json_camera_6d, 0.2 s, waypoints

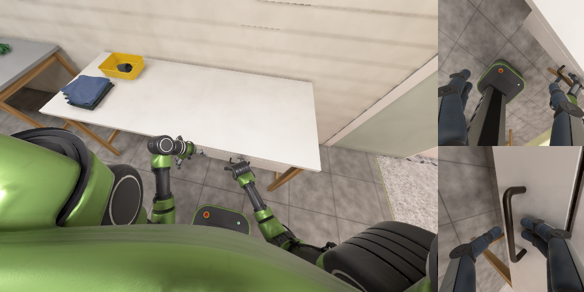R 130 118 938, 16 -28 95, 16 -94 -30, 32, tips 0 -24 145, 12 24 147, -12 24 147. L -139 73 749, 5 46 89, 91 -38 15, 126, tips 0 75 145, 12 -74 146, -12 -74 146. Base. Camera 1583, 0 -48 -88
{"right": {"position": [0.130, 0.118, 0.938], "rotation": [-0.974, -0.199, 0.107, 0.159, -0.940, -0.303], "gripper": 0.032, "thumb": [0.000, -0.024, 0.145], "index": [0.012, 0.024, 0.147], "middle": [-0.012, 0.024, 0.147]}, "left": {"position": [-0.139, 0.073, 0.749], "rotation": [-0.405, -0.803, 0.437, 0.913, -0.381, 0.146], "gripper": 0.126, "thumb": [0.000, 0.075, 0.145], "index": [0.012, -0.074, 0.146], "middle": [-0.012, -0.074, 0.146]}, "base": [0.000, 0.000, 0.000]}

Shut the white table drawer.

{"right": {"position": [0.130, 0.120, 0.936], "rotation": [-0.974, -0.199, 0.107, 0.159, -0.940, -0.301], "gripper": 0.034, "thumb": [0.000, -0.024, 0.145], "index": [0.012, 0.027, 0.148], "middle": [-0.012, 0.026, 0.147]}, "left": {"position": [-0.139, 0.073, 0.748], "rotation": [-0.405, -0.803, 0.437, 0.913, -0.381, 0.146], "gripper": 0.126, "thumb": [0.000, 0.075, 0.145], "index": [0.012, -0.074, 0.146], "middle": [-0.012, -0.074, 0.146]}, "base": [0.000, 0.000, 0.000]}
